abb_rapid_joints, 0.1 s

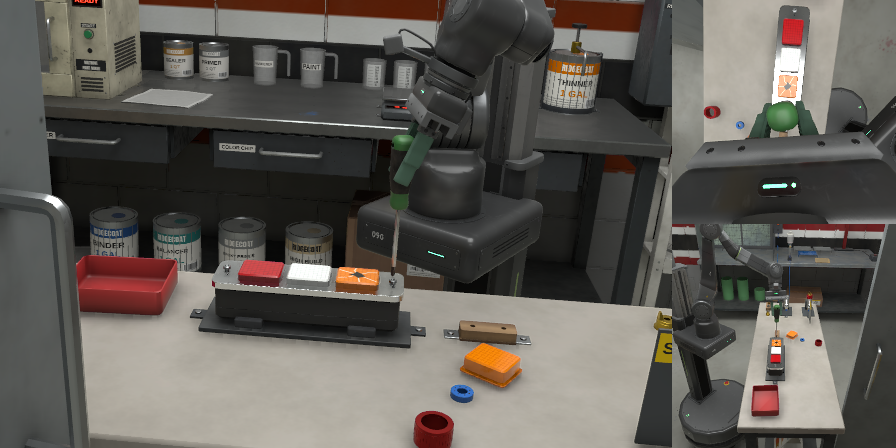R joints -41 20 100 -27 61 101, 462 155 242, 27 -29 -92, -73 -69 0, 32. Torso joints 527. Base. Camera 1318 695 546, -75 -56 -36, -62 79 5
MoveAbsJ [-40.7,20.1,100.3,-26.5,61.2,100.8], vmax, fine, tool0;
g_MoveTo 32.4;
Set_torso [526.8];
Set_base [0.0,0.0,0.0];

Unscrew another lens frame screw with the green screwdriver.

MoveAbsJ [-39.9,25.0,92.7,-21.8,73.5,123.0], vmax, fine, tool0;
g_MoveTo 0.0;
Set_base [0.0,0.1,0.0];
